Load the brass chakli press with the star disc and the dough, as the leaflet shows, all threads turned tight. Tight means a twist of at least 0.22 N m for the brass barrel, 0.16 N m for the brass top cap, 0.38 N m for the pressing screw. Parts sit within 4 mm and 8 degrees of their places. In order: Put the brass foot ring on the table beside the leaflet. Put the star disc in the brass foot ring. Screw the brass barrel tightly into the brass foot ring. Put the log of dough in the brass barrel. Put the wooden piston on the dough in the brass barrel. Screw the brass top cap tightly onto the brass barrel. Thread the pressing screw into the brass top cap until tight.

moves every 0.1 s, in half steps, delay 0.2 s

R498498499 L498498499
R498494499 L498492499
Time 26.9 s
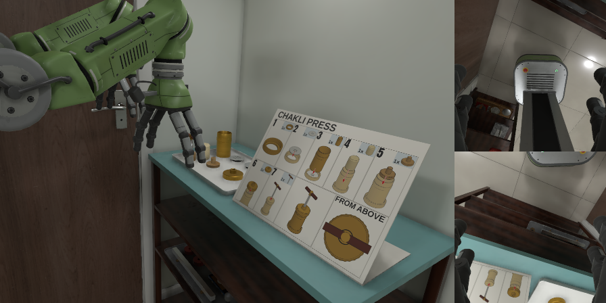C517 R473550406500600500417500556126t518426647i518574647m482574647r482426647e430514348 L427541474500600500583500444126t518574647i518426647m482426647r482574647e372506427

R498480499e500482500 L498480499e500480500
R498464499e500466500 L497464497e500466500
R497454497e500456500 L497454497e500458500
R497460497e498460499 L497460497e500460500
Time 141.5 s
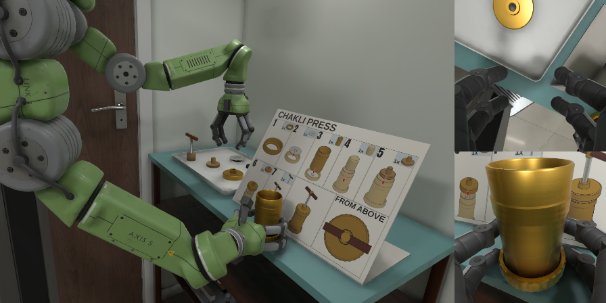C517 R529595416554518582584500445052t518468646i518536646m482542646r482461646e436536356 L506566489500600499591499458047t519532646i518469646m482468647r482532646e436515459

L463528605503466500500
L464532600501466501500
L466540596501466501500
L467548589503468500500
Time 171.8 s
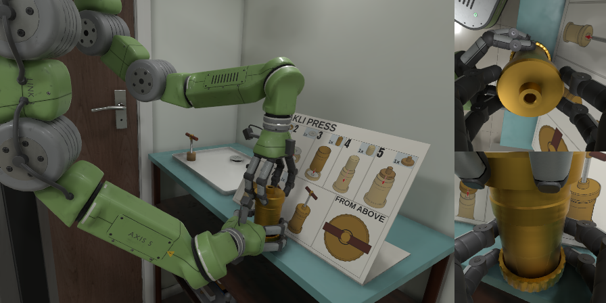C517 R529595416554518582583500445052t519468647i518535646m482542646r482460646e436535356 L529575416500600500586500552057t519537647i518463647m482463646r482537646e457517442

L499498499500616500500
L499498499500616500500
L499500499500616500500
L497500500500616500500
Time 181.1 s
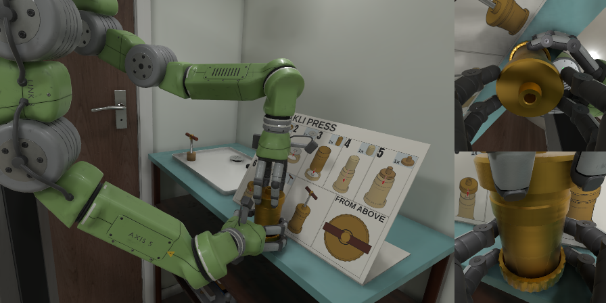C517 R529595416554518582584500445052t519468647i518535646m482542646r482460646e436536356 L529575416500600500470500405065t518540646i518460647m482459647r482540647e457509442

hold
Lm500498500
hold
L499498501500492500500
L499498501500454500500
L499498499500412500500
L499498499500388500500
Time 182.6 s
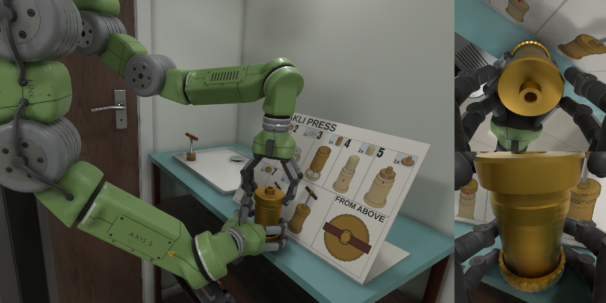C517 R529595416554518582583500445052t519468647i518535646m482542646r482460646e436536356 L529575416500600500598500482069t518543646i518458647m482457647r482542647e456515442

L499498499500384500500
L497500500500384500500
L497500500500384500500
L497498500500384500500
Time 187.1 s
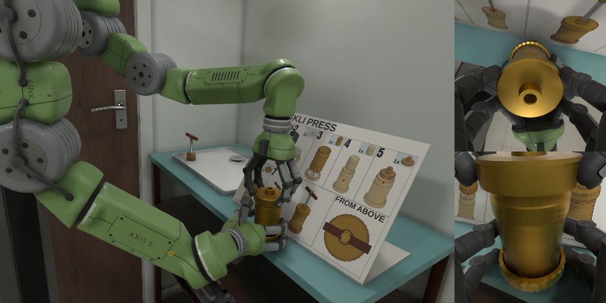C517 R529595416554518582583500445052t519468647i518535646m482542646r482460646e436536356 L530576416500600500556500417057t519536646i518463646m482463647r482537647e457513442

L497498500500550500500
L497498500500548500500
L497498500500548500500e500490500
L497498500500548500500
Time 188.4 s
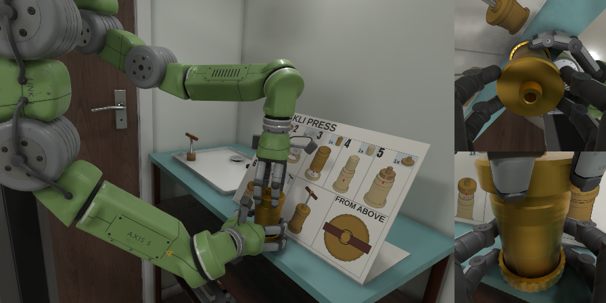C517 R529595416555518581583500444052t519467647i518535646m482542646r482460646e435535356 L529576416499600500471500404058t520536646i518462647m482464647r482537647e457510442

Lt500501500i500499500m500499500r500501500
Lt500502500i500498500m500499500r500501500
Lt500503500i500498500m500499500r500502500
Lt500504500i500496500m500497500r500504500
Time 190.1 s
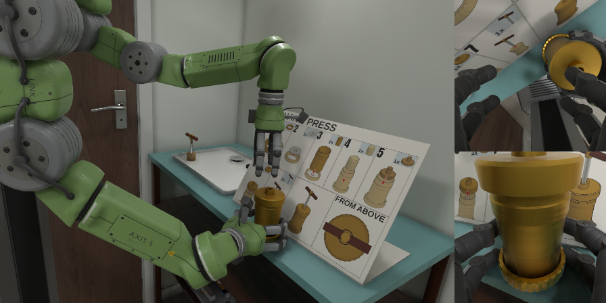C517 R529595416554518582584500445052t519468647i518535646m482542646r482460646e436535356 L526563438500600499507499400069t519543646i518457647m482458647r482543647e449508450

L457490602501446501500
L456492604501446501500
Re500502500 L456494604501444501500e468494517
L455496605501444501500
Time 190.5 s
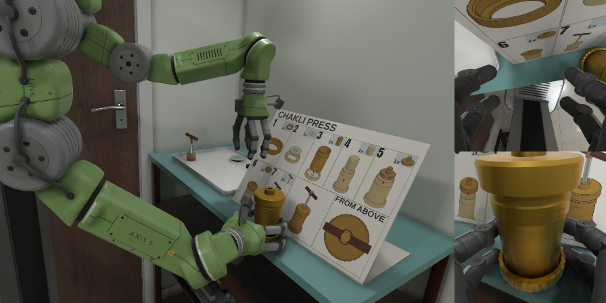C517 R529595416554518582584500445052t519467647i518535646m482542646r482460646e436535356 L517561460501600499545499411069t519543646i518457647m482458647r482543647e441509455

L453496604501446501500
L452496602503446503500
L450498601503444503500
L450500601501444501500
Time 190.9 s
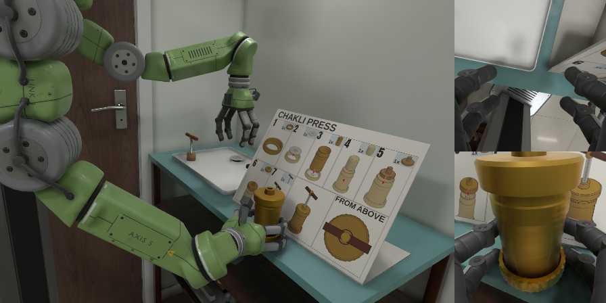C517 R529595416554518582584500445052t519468647i518535646m482542646r482460646e436536356 L508560482500600499576499436069t519543646i518457647m482458647r482543647e435508458

L449502602501444501500
L449502602501444501500
L447502601503444500500
L447504598503446500500
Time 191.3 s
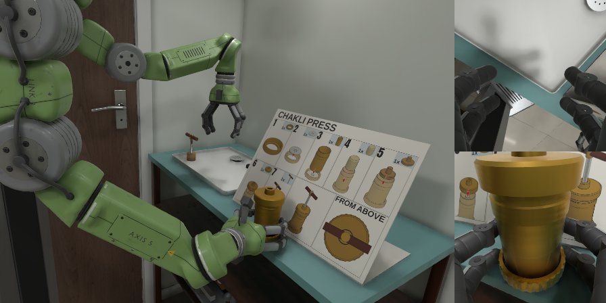C517 R529595416554518582584500445052t519468647i518535646m482542646r482460646e436536356 L498560503500600499596500471069t519543646i518457647m482458647r482543647e434509461

L446506600501446501500
L444508598501446501500
L443510597501444501500
L441514593501446501500
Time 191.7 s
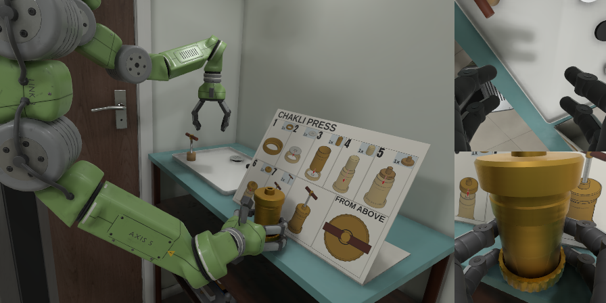C517 R529595417554518582584500445052t519468647i518535646m482542646r482460646e436536356 L486561524501600499599500511069t519543646i518457647m482458647r482543647e436510468

L438518587501448501500
L442522569501456501500
L451526547503468500500
L467530524504480501500
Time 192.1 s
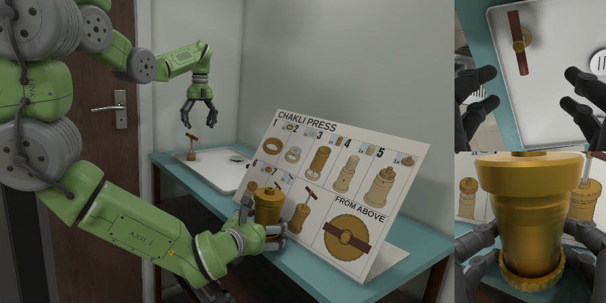C517 R529595417554518582584500445052t519468647i518535646m482542646r482460646e436536356 L474565542500600498589500546069t519543646i518457647m482458647r482543647e436511476

L483528506501490501500
L496514499
L498504496
L498500496503500500500
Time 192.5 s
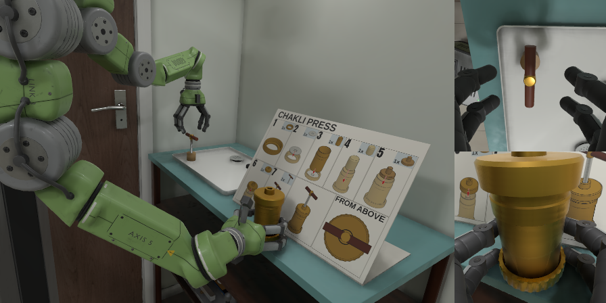C517 R529595417554518582584500445052t519467647i518535646m482542646r482460646e436536356 L470571546500600499584501555069t519543646i518457647m482458647r482543647e436514478

hold
hold
hold
hold
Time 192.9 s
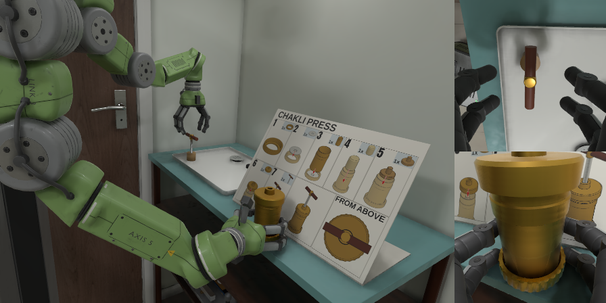C517 R529595417554518582583500445052t519468647i518535646m482542646r482460646e436536356 L470571546500600500584500555069t519543646i518457647m482458647r482543647e435514477

L498496496
hold
L498496496
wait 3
L499508499t500494501i500506500m500505500r500495500
L499518499t500489501i500511500m500511500r500489500
L498520496t499488500i500512500m500512500r500488500
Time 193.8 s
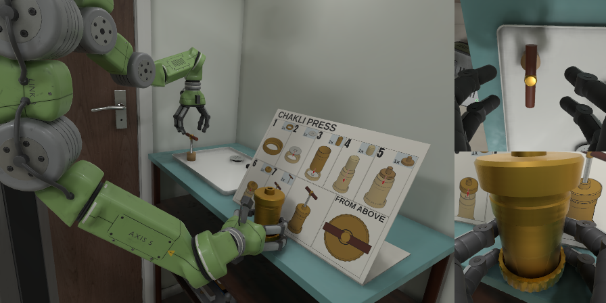C517 R529595417554518582583500445052t519468647i518535646m482542646r482460646e436536356 L470571545500600500584500555067t519541646i518458647m482458647r482542647e435514477

L498516496t499488500i500512500m500512500r500488500
L497514497i500512500m500512500r500488500
L499514499t500495499i500506499m500506499r500494499
L499508499t500498500i500502500m500502500r500498500
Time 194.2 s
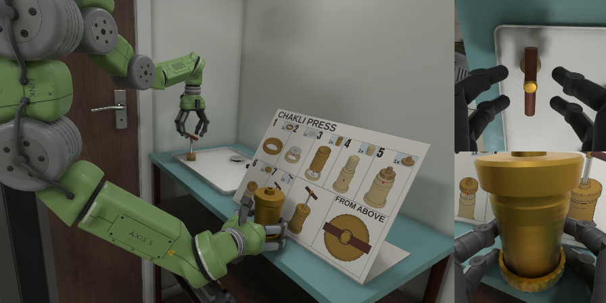C517 R529595417554518582583500445052t519468647i518535646m482542646r482460646e436536356 L470575545500600500584500555037t518527647i518473647m482473647r482527647e435516476

Lt500498500i500502500m500502500r500498500
Lt500495499i500507498m500507498r500493498
Lt500498500i500502500m500502500r500498500
Lt500497499i500504499m500504499r500495499
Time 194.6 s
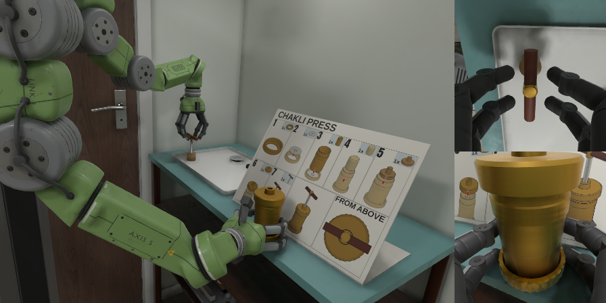C517 R529595417554518582583500445052t519468647i518535646m482542646r482460646e436536356 L470577545500600500584500555029t518523646i518478646m482478646r482523646e435516477

Lt500499501i500500501m500500501r500500501
Lt500496501i500503501m500504501r500496501
Li500503501r500496501
Lt500494500i500504500m500505500r500495500
Lt500494500i500505500m500506500r500494500
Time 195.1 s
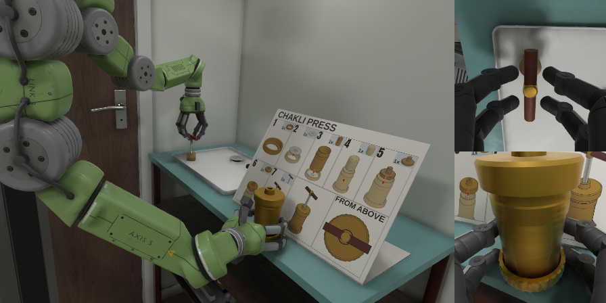C517 R529595417554518582583500445052t519468647i518535646m482542646r482460646e436536356 L470577545500600500584500555021t518518647i518481647m482482647r482518647e435516477

Lt500494500i500505500m500506500r500494500
Lt500494500i500505500m500505500r500494500
Lt500498499i500502499m500502499r500497499
Lt500490495i500514494m500515493r500485493
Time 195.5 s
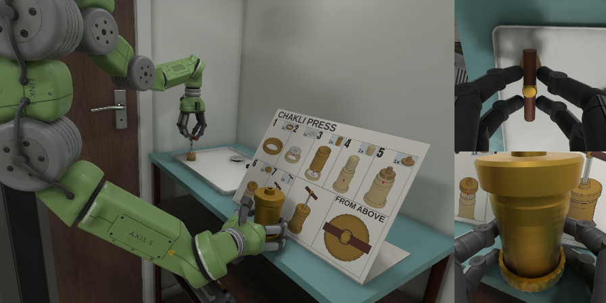C517 R529595417554518582583500445052t519468647i518535646m482542646r482460646e436536356 L470577545500600500584500555011t518512648i518485647m482486647r482513648e435516477

Lt500482491i500526487m500527486r500474486
Lt500477488i500532482m500533481r500468481
Lt500478488r500469482
L498486496
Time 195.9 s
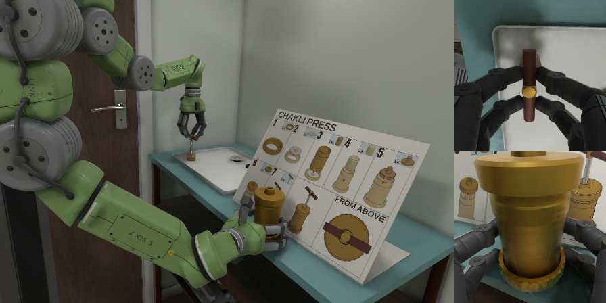C517 R529595417554518582583500445052t519468647i518535646m482542646r482460646e436536356 L470577545500600500584500555007t518511646i518487646m482488646r482511646e435516476

L498472496
L500456497
L503446494500496500500
L525440476500490500500
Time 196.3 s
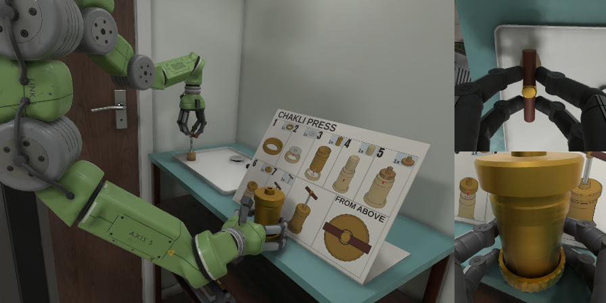C517 R529595417554518582583500445052t519468647i518535646m482542646r482460646e436536356 L470572545500600500584500555007t518510646i518487646m482488646r482511646e435515476

L548442454500484500500
L558448431500480500500
L556456416499476499500
L553464407497474500500
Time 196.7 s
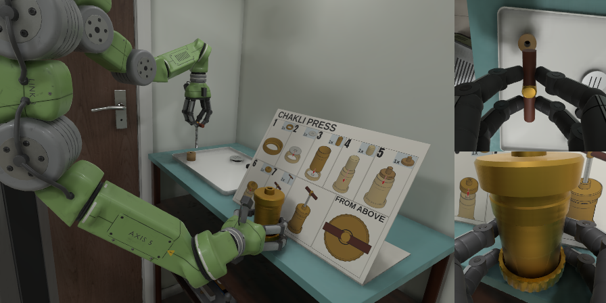C517 R529595417554518582583500445052t519468647i518535646m482542646r482460646e436536356 L479561537500600501578500563007t518510646i518487646m482488646r482511646e437512473

L551468403497474500500
L551470403500474500500
L550472402500474500500
Re500502500 L548472400499476499500e499486475
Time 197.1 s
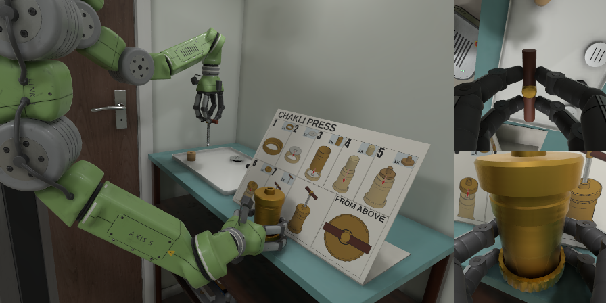C517 R529595417554518582583500445052t519468647i518535646m482542646r482460646e436536356 L490554517500600501564500577007t518510646i518487646m482488646r482511646e436511466

L547474399497476500500e499482477
Re503500500 L547476399497474500500e504478481
L547478399499474499500e506486484
L547480396499474499500e512494487
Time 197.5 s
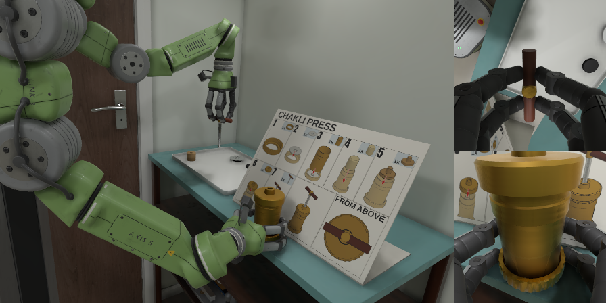C517 R529595417554518582583500445052t519468647i518535646m482542646r482460646e436536356 L501548497500600501549500587007t518510646i518487646m482488646r482511646e436508461

L546478398499474499500e518492487
L544480396497474500500e522488488
L544482396497474500500e526492486
L541484396499474499500e532490483
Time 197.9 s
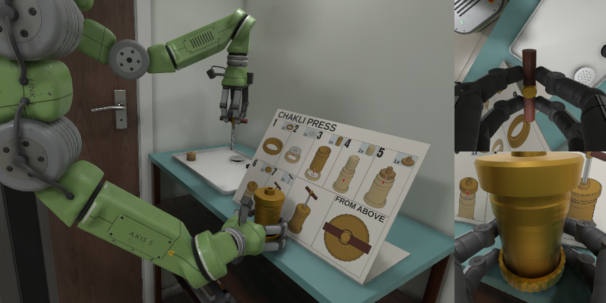C517 R529595417554518582583500445052t519467647i518535646m482542646r482460646e436535356 L510544475500600501532499595007t518510646i518487646m482488646r482511646e440506458

Re496506499 L541484396499474499500e535486480
L540484395499476499500e537484477
L540486395499476499500e542486476
L540486395499474499500e543486471
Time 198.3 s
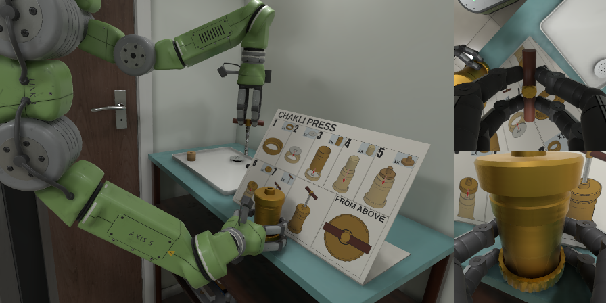C517 R529595416554518582583500445052t519468647i518535646m482542646r482460646e436536356 L520541454500600501514499599007t518510646i518487646m482488646r482511646e447503454

L537492395499474499500e543484469
L531496395499476499500e540484466
L526500399499478499500e538490465
L518506413499480499500e530500468
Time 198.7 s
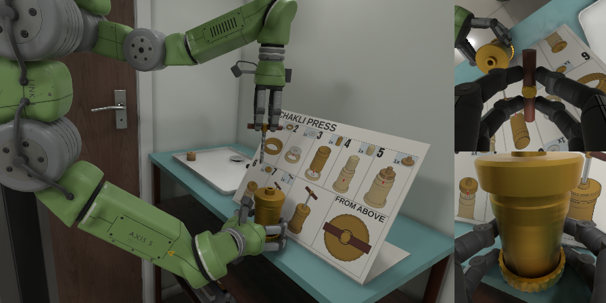C517 R529595416554518582583500445052t519467647i518535646m482542646r482460646e436535356 L528540432500600501495499600007t518510646i518487646m482488646r482511646e456500447

L507512433499486499500
L498518460499492499500
L494520480499496499500
L494514495
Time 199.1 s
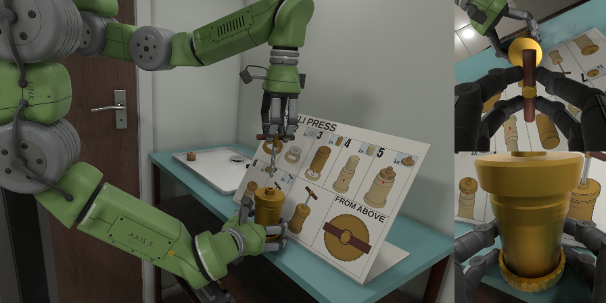C517 R529595416554518582583500445052t519467647i518535646m482542646r482460646e435536356 L530542417500600501485499599007t518510646i518487646m482488646r482511646e460500441

hold
hold
hold
hold
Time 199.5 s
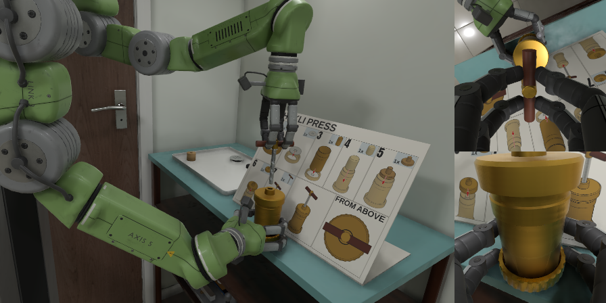C517 R529595416554518582583500445052t519467647i518535646m482542646r482460646e435536356 L530544416500600500484500599007t518510646i518487646m482488646r482511646e459502441

L497500503
hold
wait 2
L499504501500498500500
L499510501
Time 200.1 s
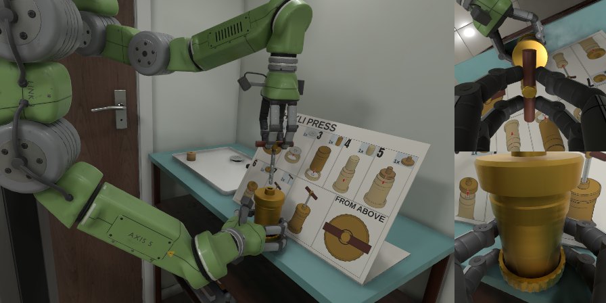C517 R529595416554518582583500445052t519468647i518535646m482542646r482460646e435536356 L529545417500600500484500599007t518510646i518487646m482488646r482511646e459502441

L497512500
L497510500499498499500
L497508500
L499506501
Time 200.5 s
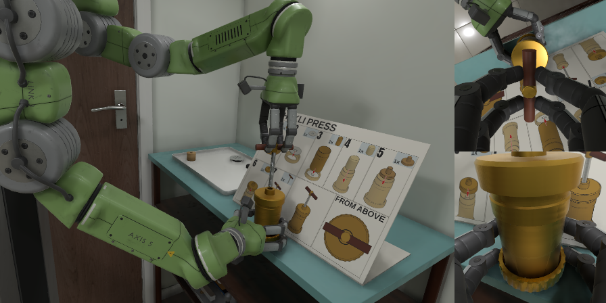C517 R529595416554518582583500445052t519467647i518535646m482542646r482460646e435536356 L529547417500600500483500598007t518510646i518487646m482488646r482511646e459504441

L497504500t500480489i500531482
L497500500
hold
hold
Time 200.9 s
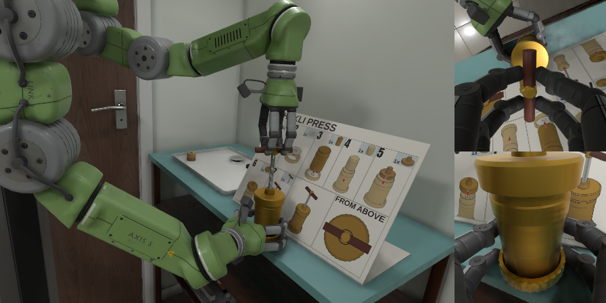C517 R529595416554518582583500445052t519468647i518535646m482542646r482460646e435536356 L529548417500600500482500598007t518510646i518487646m482488646r482511646e459505441

L497500500500546500500
L497500500500592500500
L497500500500614500500
L499500501500614500500
L499500501501614499500
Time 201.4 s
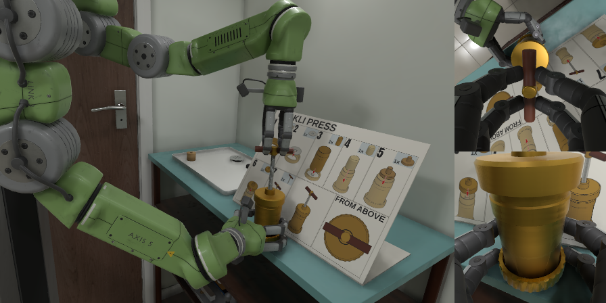C517 R529595416554518582583500445052t519468647i518535646m482542646r482460646e435536356 L530548417500600499524501597007t518510646i518487646m482488646r482511646e458502442

L497500500501614499500
L497500500500616500500
L499500501500614500500
Re504500501 L499500501500614500500e497474500
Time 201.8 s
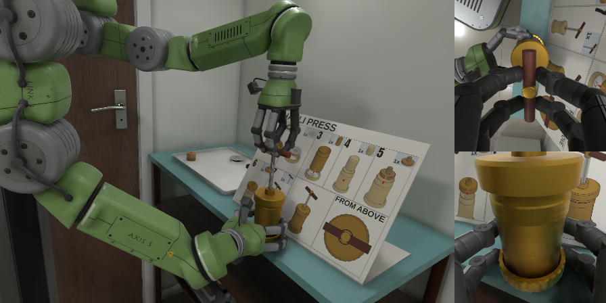C517 R529595416554518582583500445052t519468647i518535646m482542646r482460646e435536356 L530548416500600500588500547007t518510646i518487646m482488646r482511646e458499442

L497500500500616500500
L497500500499614499500e497490500
L499500501499614499500e499502501
L499500501500614500500
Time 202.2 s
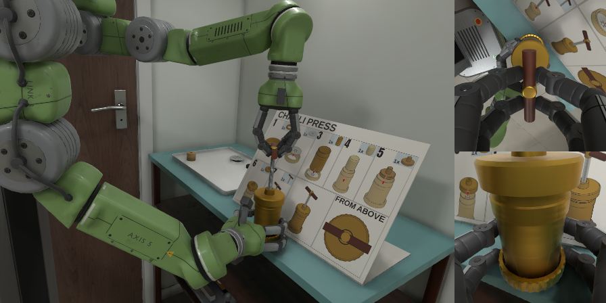C517 R529595416554518582583500445052t519468647i518535646m482542646r482460646e435536356 L529548416499600500594501467007t518510646i518487646m482488646r482511646e458494442

Re503498500 L497500500501614499500e500506500
L497500500499616499500
L499500501499616499500e499502501
L499500501500616500500e500500500
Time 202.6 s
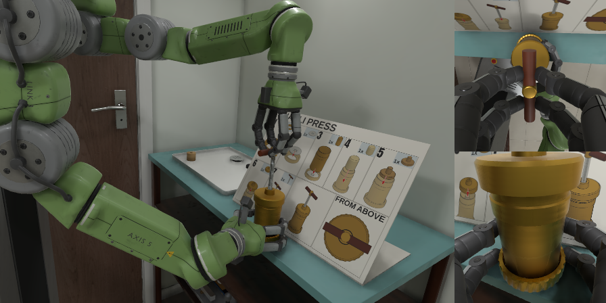C517 R529595416554518582583500445052t519468647i518535646m482542646r482460646e435536356 L529549416500600500540500408007t518510646i518487646m482488646r482511646e457495442

L497500500500614500500e500502500
L499500501500614500500
L499498501500606500500
L497498500500568500500
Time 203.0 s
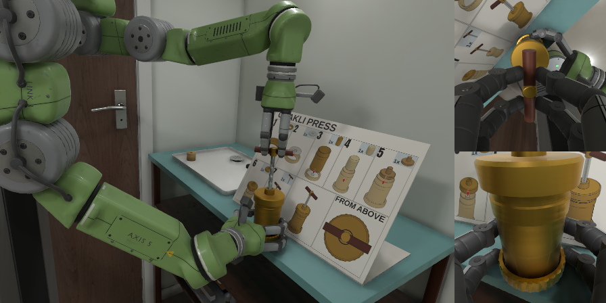C517 R529595416554518582583500445052t519467647i518535646m482542646r482460646e435536356 L529549416500600500459500409007t518510646i518487646m482488646r482511646e457494442

L497498500499528499500
hold
L497498500500500500500
Lt500484493i500524488m500524488r500476488
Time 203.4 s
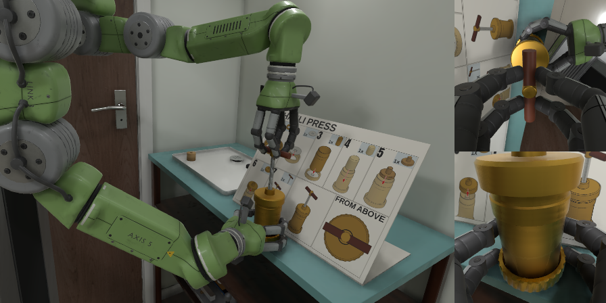C517 R529595416554518582583500445052t519468647i518535646m482542646r482460646e435536356 L529549416500600500426500433007t518510646i518487646m482488646r482511646e456493442

Lt500495498i500509497m500509497r500491497
Lt500501500i500499500m500499500r500501500
L497500500t500501500i500499500r500501500
Lt500501500i500499500m500499500r500501500
Lt500502500i500499500m500499500r500502500
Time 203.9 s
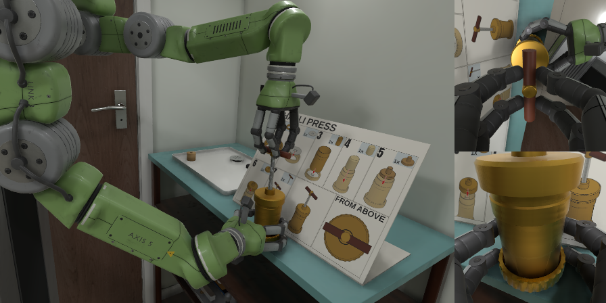C517 R529595416554518582583500445052t519468647i518535646m482542646r482460646e435536356 L529549416500600500426500433012t518512647i518485647m482486647r482514647e457493442

Lt500506500i500495500m500495500r500506500
Lt500511499i500488499m500489499r500511499
Lt500509500i500491500m500491500r500509500
Li500496500
L497496500500498500500r500502500
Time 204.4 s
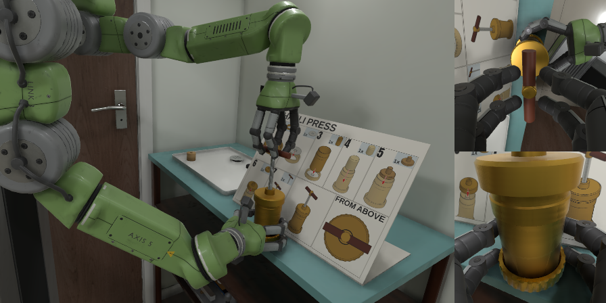C517 R529595416554518582583500445052t519468647i518535646m482542646r482460646e435536356 L529549416500600500426500433027t518521646i518478646m482479646r482521646e457493442

L499482501500488500500e504502498
Re503498500 L500470500500472500500e507506498
L500470500500440500500e507508498
L499480499500408500500
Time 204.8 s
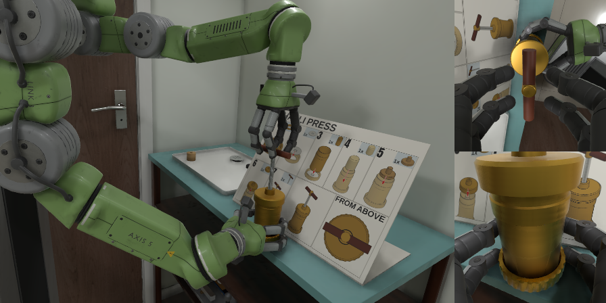C517 R529595416554518582583500445052t519467647i518535646m482542646r482460646e435536356 L529547416500600500430500428032t518524647i518476646m482476647r482524647e457494442

L497490500500392500500
L497496500500390500500
L499500501500388500500
L499500501500390500500
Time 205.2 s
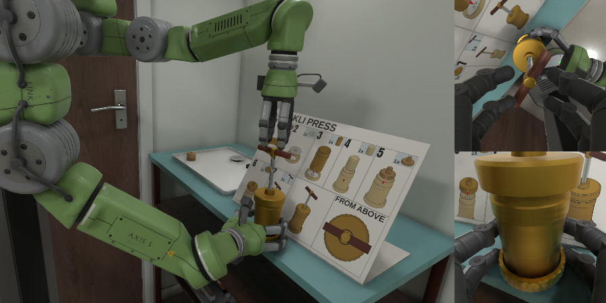C517 R529595416554518582583500445052t519468647i518535646m482542646r482460646e435536356 L529543416500600500489500401032t518524647i518476646m482476647r482524646e458497441

Rt499533487i501453481m501450482r501548482 L497498500500390500500
L497498500500390500500
L497500500500390500500
L497500500500390500500e506508497
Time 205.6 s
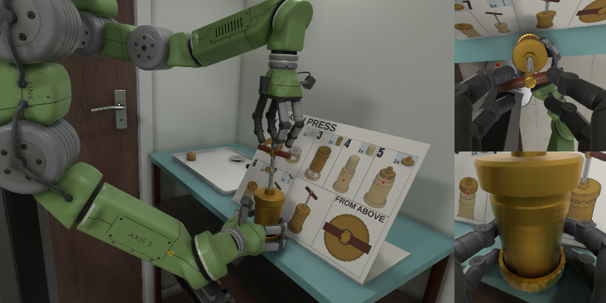C517 R529595416554518582583500445052t518468646i518535646m482542646r482460646e435536356 L529543416500600500564500423032t518524647i518476646m482476647r482524646e459501441

L497498500501388501500
L497498500500388500500e504502498
L499500501500390500500e501500501
L497500500500390500500e501498501
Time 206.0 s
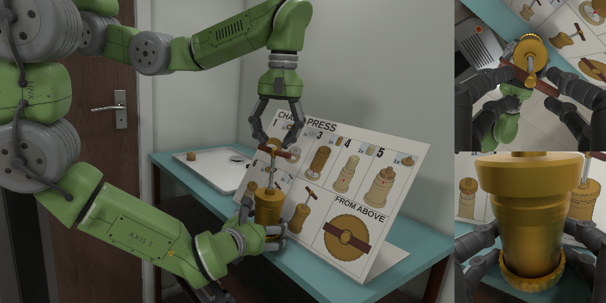C517 R529595416554518582583500445052t518468646i518535646m482542646r482461646e435536356 L529543416500600500600500494032t518524647i518476646m482476647r482524646e460503441

L497498500500388500500
L497498500500388500500e504504498
L500498500500390500500e500498500
L499500501500390500500e500496500
